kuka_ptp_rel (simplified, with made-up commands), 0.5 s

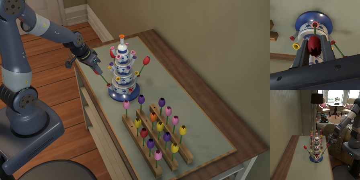R joints 0 16 118 -22 25 18, 433 -38 203, 37 -16 -91, 4 99 -16, 24. Torso joints 549. Base. Camera -223 -837 1075, 54 47 -70, 65 -76 0

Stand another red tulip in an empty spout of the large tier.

PTP_REL {A1 0.91, A2 5.43, A3 -0.64, A4 -4.21, A5 -4.61, A6 3.82}
GRIP(21.1)
